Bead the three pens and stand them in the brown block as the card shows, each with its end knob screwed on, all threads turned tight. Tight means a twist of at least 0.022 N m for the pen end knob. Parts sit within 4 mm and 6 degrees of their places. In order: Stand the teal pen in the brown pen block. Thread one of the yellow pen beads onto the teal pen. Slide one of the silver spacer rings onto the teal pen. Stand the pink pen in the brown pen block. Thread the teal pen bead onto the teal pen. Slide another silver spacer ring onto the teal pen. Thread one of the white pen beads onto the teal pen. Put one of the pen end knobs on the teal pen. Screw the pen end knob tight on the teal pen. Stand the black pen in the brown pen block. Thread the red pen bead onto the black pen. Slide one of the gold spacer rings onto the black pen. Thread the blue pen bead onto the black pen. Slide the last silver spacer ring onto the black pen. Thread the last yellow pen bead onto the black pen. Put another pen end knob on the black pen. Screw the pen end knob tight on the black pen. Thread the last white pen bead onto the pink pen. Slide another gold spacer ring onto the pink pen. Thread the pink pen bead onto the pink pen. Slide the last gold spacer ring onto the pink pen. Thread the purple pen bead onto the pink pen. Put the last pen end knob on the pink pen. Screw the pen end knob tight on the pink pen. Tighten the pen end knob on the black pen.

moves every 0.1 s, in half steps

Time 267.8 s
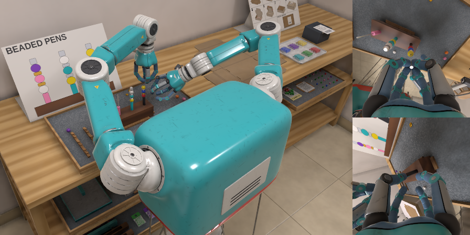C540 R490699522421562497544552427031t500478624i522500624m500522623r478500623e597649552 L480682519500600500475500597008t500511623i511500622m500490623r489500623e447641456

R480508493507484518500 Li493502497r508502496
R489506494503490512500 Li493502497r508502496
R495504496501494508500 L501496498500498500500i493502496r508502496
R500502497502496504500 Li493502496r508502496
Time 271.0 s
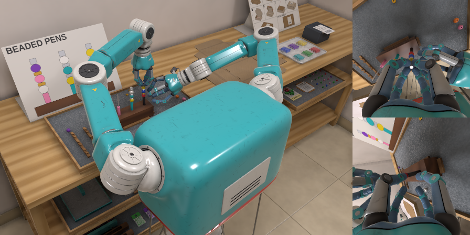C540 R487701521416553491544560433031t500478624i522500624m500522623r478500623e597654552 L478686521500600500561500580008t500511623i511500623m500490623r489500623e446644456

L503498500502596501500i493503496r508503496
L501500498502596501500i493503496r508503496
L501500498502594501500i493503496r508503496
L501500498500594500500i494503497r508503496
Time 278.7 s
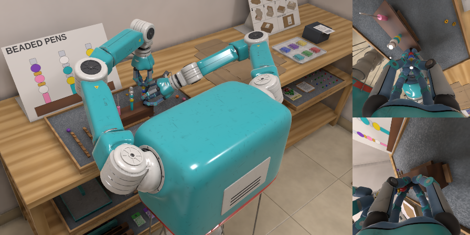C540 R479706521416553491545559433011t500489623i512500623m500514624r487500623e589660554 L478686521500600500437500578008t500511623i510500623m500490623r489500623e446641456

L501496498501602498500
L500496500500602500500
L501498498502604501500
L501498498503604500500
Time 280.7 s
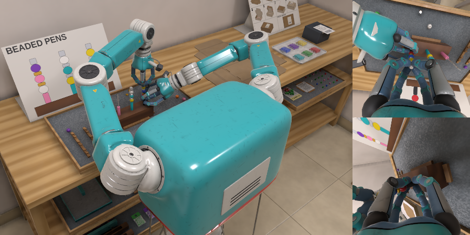C540 R479706521416553491545559433011t500489623i511500623m500514623r487500623e589660554 L478686521500600500493500400008t500511623i510500623m500490623r490500623e446645457

L501496498500560500500
L501496498500522500500
Ri489501495m500488495r511501495
hold
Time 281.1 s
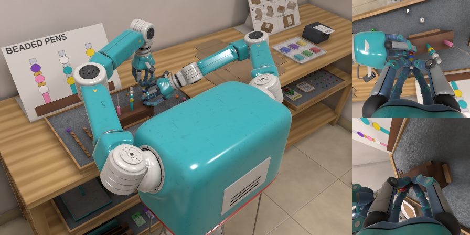C540 R479706521416553491545559433011t500490623i511500623m500514624r487500623e589660554 L478686521500600500466500406008t500511623i510500623m500490623r490500623e446646457

L498496499500498500500t500496498i493501497m500507496r507501496
Ri489501494r511501494 L500496500500494500500t500499499i498500499m500502499r503500499
Ri489501494r511501494 L501496498500482500500t500501500i501500500m500499500r499500500
Ri489501494r511501494 L501496498500454500500t500502500i502500500m500498500r498500500
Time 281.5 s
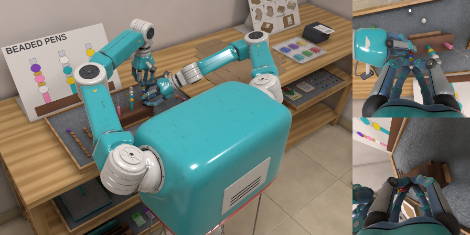C540 R479706521416553491545559433011t500489623i511500623m500514624r487500623e589660554 L478686521500600500477500403010t500512623i512500623m500489623r489500623e446646457

Ri489501494r511501494 L501496498500426500500t500503500i503500500m500497500r496500500
Ri489501495r511501494 L501498498500408500500t500504500i503500499m500496500r496500500
Ri489501494r511501494 L501498498498400499500t500503500r496500500
Ri489501494r511501494 L501498498498398499500t500501500i502500499e500506503
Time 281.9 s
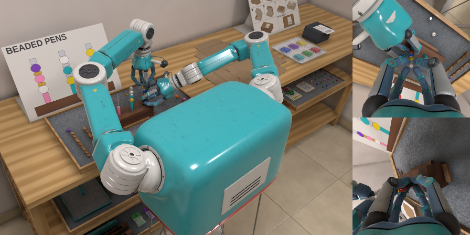C540 R480706521416553491545559433011t500490623i511500623m500514624r487500623e589660554 L478686521500600500545500411017t500516623i515500623m500485623r485500623e446645457

Ri489501494r511501494 L501496498497398500500m500498500r498500500
Ri489501494r510501494 L501498498497398500500i501500500m500498500
Ri489502495r510501494 L501498498499396502500t500501500
Ri489502495r510502495 L501496498500396500500
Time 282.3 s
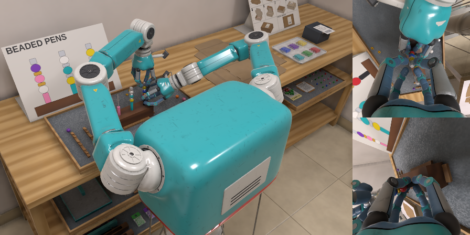C540 R480706521416553491545559433011t500490623i512500623m500514624r487500623e589660554 L478686521500600500595500468019t500516623i516500623m500484623r484500623e446645457

Ri489502495r510502495 L501496498500398500500
Ri489502494r511502494 L501496498500398500500
Ri489502494m501488494r511502494 L501498498500396500500
Ri489502494m501488494r511502494 L500498497498396499500
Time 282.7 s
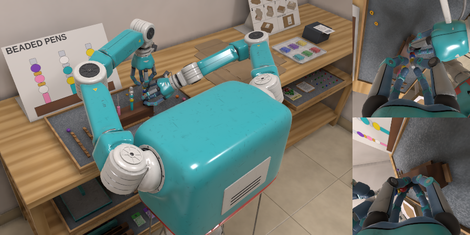C540 R480706521416553491545559433011t500490623i511500623m500514624r487500623e589660554 L478686521500600500590500544020t500517623i516500623m500483623r483500623e446644456

Ri489502495m501488494r511502495 L501498498498398499500
Ri489502495m501488494r511502495 L501496498498398499500
Ri489502495r511502495 L501496498497396500500
Ri489502494m501488494r510502494 L501498498499396502500
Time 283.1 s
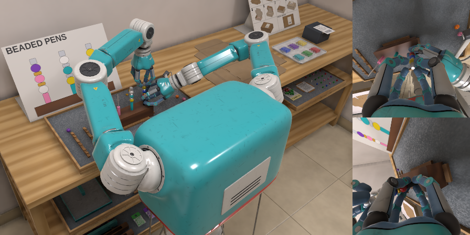C540 R479706521416553491545560433011t500490623i512500624m500514624r487500623e589660554 L478686521500600500533500595020t500517623i516500623m500483623r483500623e446643456

Ri489502494m501488494r510502494 L501498498500398500500
Ri489502495m501488494r510502494 L501496498500398500500
Rt500506497i489502495r510502495 L501496498498396499500
Ri489502495r511502495 L501498498498396499500
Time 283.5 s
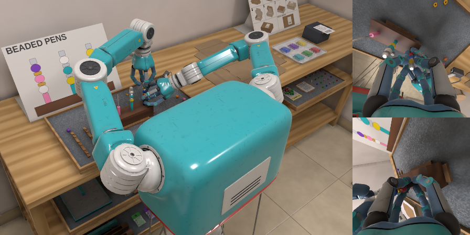C540 R480706521416553491545559433011t500490623i512500624m500514624r487500623e589660554 L478686521500600500457500590020t500517623i516500623m500483623r483500623e446642456

Ri489502495r510502495 L500498500497398500500
Ri489502494m501488494r510502494 L501496498497398500500e501500498
Ri489502494m501488494r511502494 L501498498499396502500
Ri489502494m501488494r510502494 L500498497500396500500
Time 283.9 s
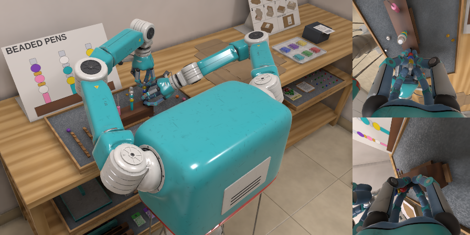C540 R480706521416553491545560433011t500490623i511500623m500514624r487500623e589660554 L478686521500600500406500534020t500517623i516500623m500483623r483500623e446641456

Ri489502495m501488494r510502495 L501496498500398500500
Ri489502495m501488494r510502495 L501496498498398499500
Ri489502495m501488494r510502495 L501498498498396499500
Ri489502494m501488494r510502494 L500498500497396500500
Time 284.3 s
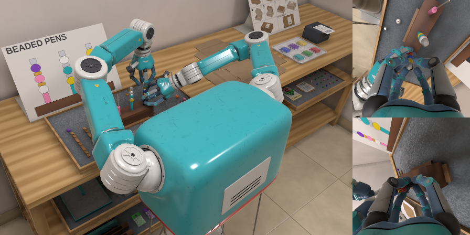C540 R479706521416553491545560433011t500490623i512500624m500514624r487500623e589660554 L478686521500600500409500458020t500517623i516500623m500483623r483500623e446639456

Ri489502494m501488494r510502495 L501498498497404500500
Ri489502494m501488494r510502495 L504498498500442500500
Ri489502495m501488494r510502495 L501496498502480501500
Ri489502495m501488494r510502495 L501496498500496500500
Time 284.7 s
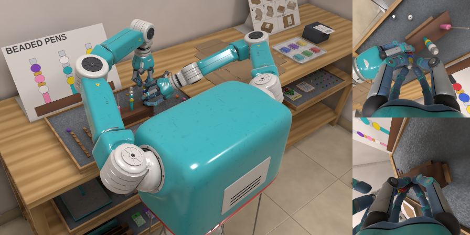C540 R479706521416553491545560433011t500490623i512500623m500514624r487500623e589660554 L478686521500600500430500428020t500517623i516500623m500483623r483500623e447638455

Ri489502495m501488494r510502495
Ri489502494m501488494r510502494 Lt500497501i497500501m500505500r504500500
Ri489502494m501488494r510502495 Lt500496501i496500501r505500500
Ri489502494m501488494r510502495 Lt500495500m500505500r505500500
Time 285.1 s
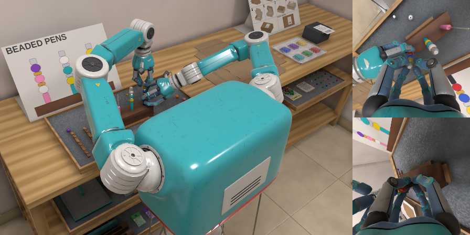C540 R479706521416553491545560433011t500490623i511500623m500514624r487500623e589660554 L478686521500600500430500428015t500514624i514500624m500486624r486500623e447638455

Ri489502495m501488494r510502495 Lt500494500i494500500m500506500r505500500
Ri489502495m501488494r510502495 Lt500494500i499500500m500501500r505500500
Ri489502495m501488494r510502495 Lt500495500i500500499m500500499r505500500
Ri489502494m501487494r510502494 Lt500499500r506500500
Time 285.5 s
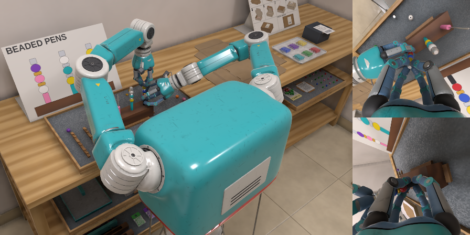C540 R479706521416553491545559433011t500490623i512500624m500514624r487500623e589660554 L478686521500600500430500428009t500509624i514500624m500486624r491500624e447638456

Ri489502494m501487494r510502495 Lt500500499
Ri489502494m501487494r510502495 Lt500495498i491500497m500509497r505500497
Ri489502495m501487494r510502495 Lt500492496i487500495m500512495r508500495
Ri489502495m501487494r510502495 L501498498500508500500i488500495r508500494
Ri489502495m501487494r510502495 L500498500500544500500
